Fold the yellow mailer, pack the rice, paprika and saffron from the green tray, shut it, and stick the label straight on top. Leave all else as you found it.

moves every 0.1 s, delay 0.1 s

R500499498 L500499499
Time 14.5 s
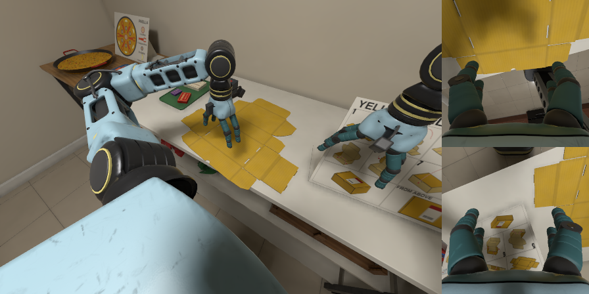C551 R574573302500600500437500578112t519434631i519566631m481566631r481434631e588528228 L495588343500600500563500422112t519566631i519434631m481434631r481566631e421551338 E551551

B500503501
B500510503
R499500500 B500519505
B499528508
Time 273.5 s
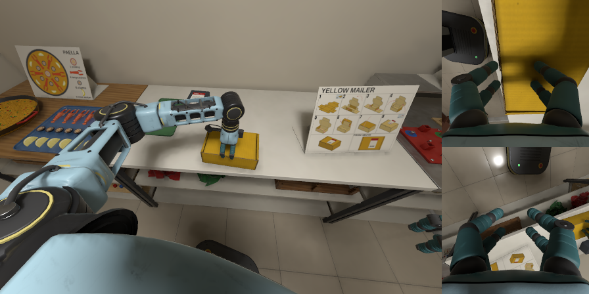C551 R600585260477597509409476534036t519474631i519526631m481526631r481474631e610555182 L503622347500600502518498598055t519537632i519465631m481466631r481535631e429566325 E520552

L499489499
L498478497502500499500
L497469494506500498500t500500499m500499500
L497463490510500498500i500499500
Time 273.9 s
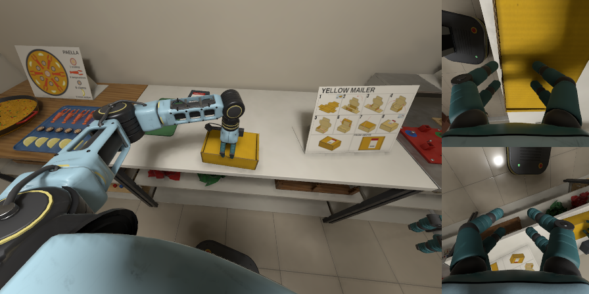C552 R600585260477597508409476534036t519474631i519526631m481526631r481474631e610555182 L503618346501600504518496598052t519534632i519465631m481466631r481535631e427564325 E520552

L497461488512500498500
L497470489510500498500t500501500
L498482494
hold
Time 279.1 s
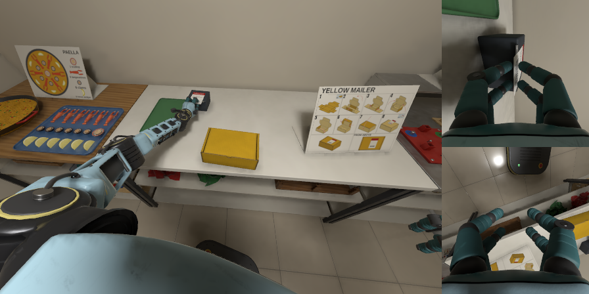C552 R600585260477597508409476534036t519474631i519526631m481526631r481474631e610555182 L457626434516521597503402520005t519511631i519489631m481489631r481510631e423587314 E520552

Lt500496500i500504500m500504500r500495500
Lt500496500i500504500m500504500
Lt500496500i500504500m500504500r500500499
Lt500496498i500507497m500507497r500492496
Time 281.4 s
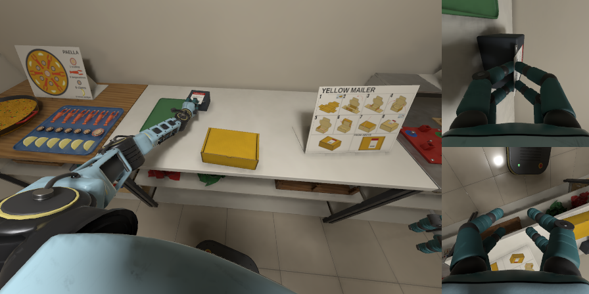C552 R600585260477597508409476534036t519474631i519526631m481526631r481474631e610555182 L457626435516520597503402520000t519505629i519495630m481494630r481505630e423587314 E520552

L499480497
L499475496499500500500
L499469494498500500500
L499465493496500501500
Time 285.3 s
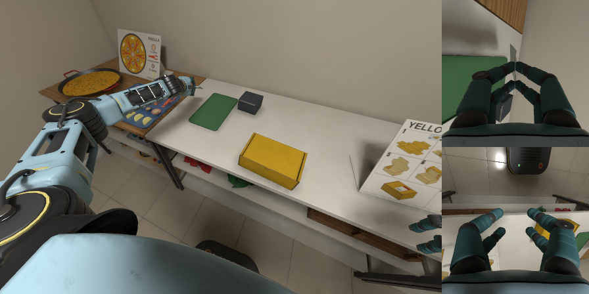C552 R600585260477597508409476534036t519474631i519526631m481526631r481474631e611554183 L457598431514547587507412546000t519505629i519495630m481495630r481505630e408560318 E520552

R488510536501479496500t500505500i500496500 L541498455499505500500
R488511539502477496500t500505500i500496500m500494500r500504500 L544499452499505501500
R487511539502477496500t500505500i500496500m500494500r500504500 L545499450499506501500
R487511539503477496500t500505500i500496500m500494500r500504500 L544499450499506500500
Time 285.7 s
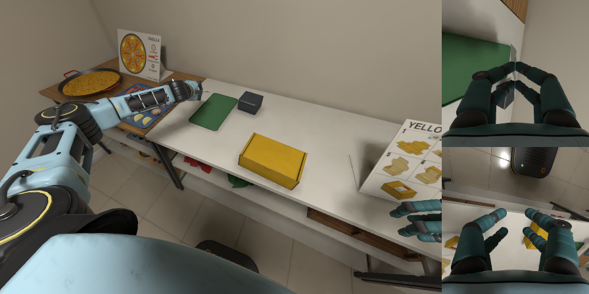C552 R597588270479598504403479515026t519479631i519522631m481520631r481479631e615551193 L468598419518547586510412546000t519505629i519495630m481495630r481505630e405561317 E520552

R486511539502477495500t500505500i500496500m500494500r500504500 L544499450499506500500m500530478
R487511540502476495500t500505500i500496500m500494500r500504500 L545499450499505500500
R486511540503476495500t500505500i500496500m500494500r500504500 L545498450499505500500
R487511540503476496500t500505500i500496500m500494500r500504500 L545499450498505500500
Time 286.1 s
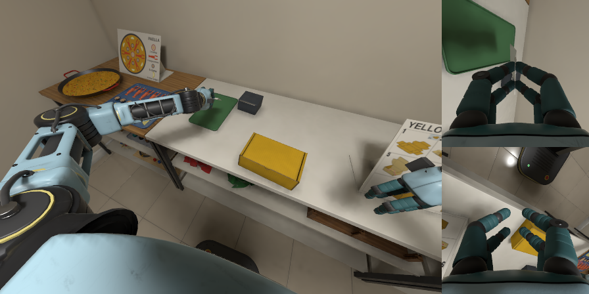C552 R593592284483599501402484487016t519486631i519518631m481513631r481484631e619547209 L483598402523548585513412546000t519505629i519495630m481495630r481505630e405562316 E520552

R486511540503477496500t500505500i500496500m500494500r500504500e498492546 L545499450498506500500
R487510540503477496500t500505500i500496500m500494500r500504500 L545499449499506501500
R487510540503477495500t500505500i500501500r500504500 L545499450499506501500e524503511
R487510539503477495500t500502499i500498499m500496498r500503499 L545499450499506501500
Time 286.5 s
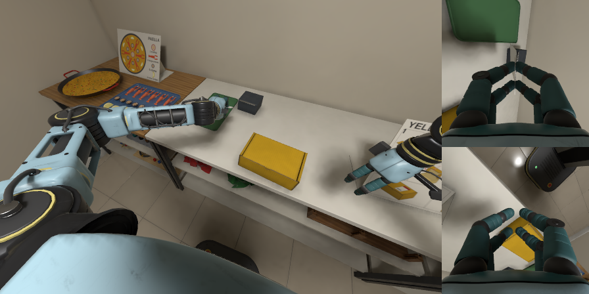C552 R589596297488599499409488461005t519492631i519513631m481507631r481488631e619544225 L499597385528550582516413547000t519505629i519495630m481495630r481505630e410564318 E520552

R487511539502476495500t500509496i500486495m500486493r500513495 L545498450499505500500
R486511539502476496500t500516491i500474487m500475484r500524486 L545499450499505500500
R486511540503476496500t500520488i500469481m500469478r500531480 L545498450499505500500
R486511540503477495500t500513492i500479488m500477485r500524486 L544498451499506500500
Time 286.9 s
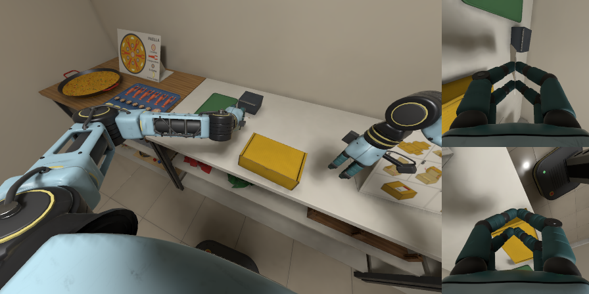C552 R584600313494600498425494434000t519497629i519508629m481502630r481492630e614544244 L516597366534550580520414546000t519505629i519495630m481495630r481505630e423567323 E520552

R487511539503477495500t500506496i500489494m500487492r500514493 L544498450499506500500
R488510537503478495500t500499500i500499499m500497498r500503498 L544499450499506500500
R491507526502484497500t500497501i500502500m500499499r500501499 L544499450499506501500
Rm500499499r500500499 L545499450499506501500
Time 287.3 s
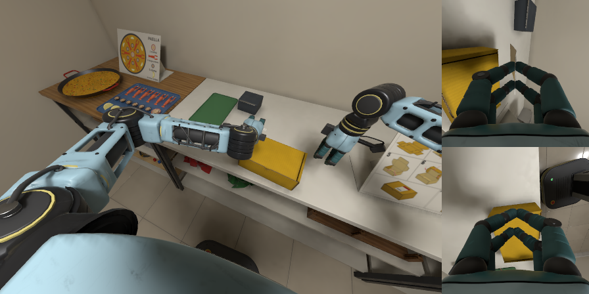C552 R580604326499600499445499417000t519496629i519509629m481503630r481491630e607545255 L532597349539551577523414546000t519505629i519495630m481495630r481505630e438569324 E520552

R497500504 L545498450499505500500
R499499500t500508496i500488494m500487492r500513493 L542498452499505500500
Rt500500501i500501502m500503501r500500501 L529498466
hold
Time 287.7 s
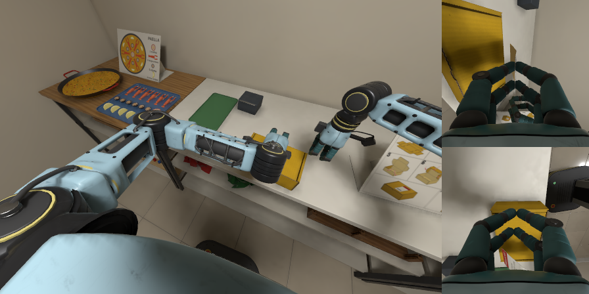C552 R579604328500600500449500414000t519496629i519508628m481503629r481491629e606545257 L546597333543553574527415545000t519505629i519495630m481495630r481505630e454571322 E520552

Ri500502503r500498502
Ri500498501r500501501
Rt500501500i500496500r500502500
Ri500495500m500499500r500503500
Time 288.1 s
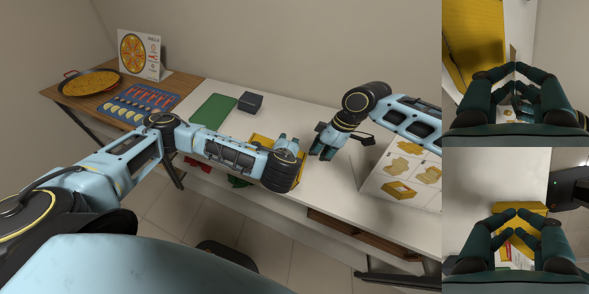C552 R579604328500600500449500414000t519494631i519510631m481506631r481489631e607545257 L549596330543553573527415545000t519505629i519495630m481495630r481505630e456571322 E520552

Rr500504500
Ri500496499m500501500r500504500
Rt500504499i500494497m500496498r500504498
Ri500493497m500495498r500504498
Rm500494497
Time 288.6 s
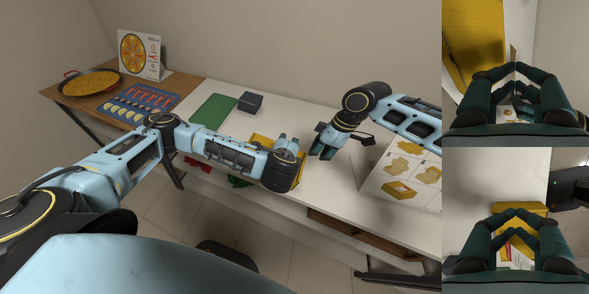C552 R580604328500600500449500414000t519495631i519507631m481505631r481493631e607545257 L549596330543553573527415545000t519505629i519495630m481495630r481505630e456571322 E520552

Rm500494498r500504498 L499500499
Rt500504498
Rt500503498i500494497m500495498r500504498
hold
Rm500496498 L500505501
L501514504
R493501506i500495498r500504498e494497507 L502521505500499500500
R483503517t500503499 L501524504
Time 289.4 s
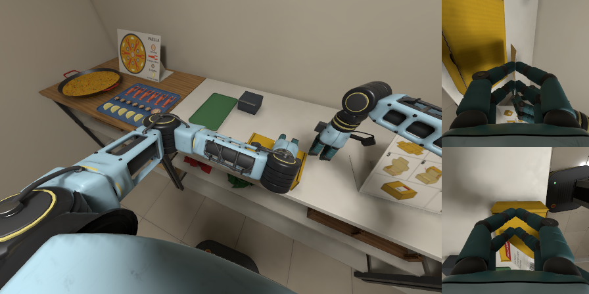C552 R580604328500600500449500414000t519494631i519507631m481505631r481492631e607545257 L549598331543553573527415545000t519505629i519495630m481495630r481505630e456572322 E520552

R474505528500499500500 L500524501
R468506533t500502499 L498523500
R467507534i500496498 L497522499
R467508533 L498520497
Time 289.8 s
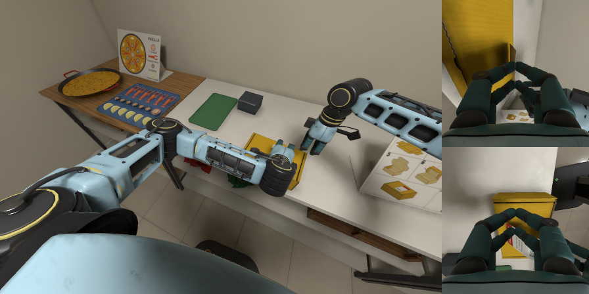C552 R571606338500600499449499414000t519494631i519507631m481505631r481492631e597546268 L550608332542553574527415546000t519505629i519495630m481495630r481505630e455576320 E520552

R471512528 L498518496t500483491
R477519519 L498516496
R483524512 L498515497
R486526507r500503499 L498514498
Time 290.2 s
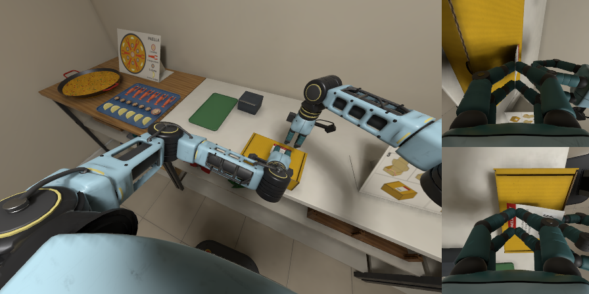C552 R563610346500600499449499414000t519494631i519507631m481505630r481492631e589548274 L549613331543553573527415546000t519505630i519495630m481495630r481505630e455578319 E520552

R490524504e488510507 L499511498
R494520502
R497515501m500497498
R499513499
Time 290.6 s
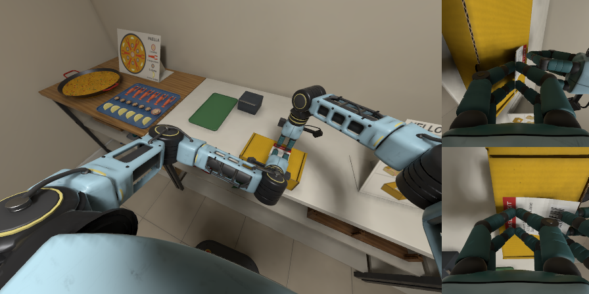C552 R560619348500600499449499414000t519494631i519507631m481505630r481492631e584552277 L549618331543553573527415546000t519505630i519495630m481495630r481505630e455580318 E520552

R499511499
Rt500502499
Rt500509495i500484491m500485492r500515492
R500505498500499500500t500517490i500473483m500474484r500526484
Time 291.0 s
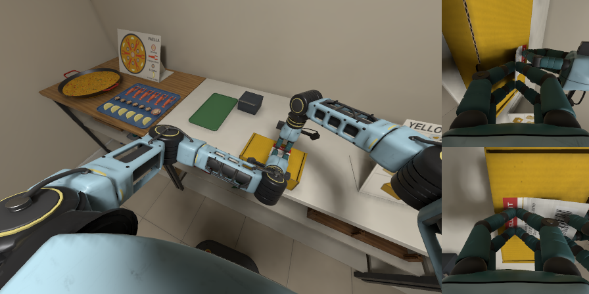C551 R560622349500600500449500414000t519495630i519507631m481505630r481493630e584554277 L549618331543553573526415546000t519505630i519495630m481495630r481505630e455580319 E520552

Rt500521487i500468477m500469478r500530479
Ri500469479m500470479
Rr500530480
R500504499i500469479
hold
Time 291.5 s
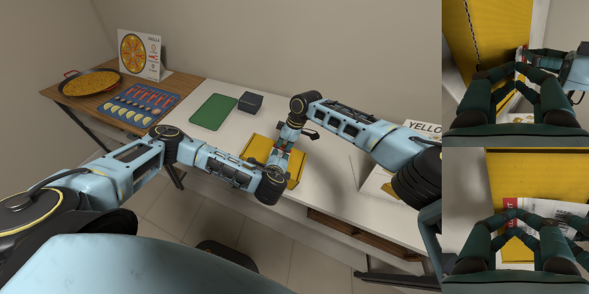C551 R560622349500600500450500414000t519496629i519506630m481504629r481494629e584554277 L549618331543553573526415546000t519505630i519495630m481495630r481505630e455580319 E520552

Rt500521488i500468479m500470479
Lt500487494i500523486m500524485r500476485
L499499499t500496498i500508496m500509496r500491496
L499498499t500501500i500499500m500499500r500501500
L499497499t500503500i500497500m500497500r500503500
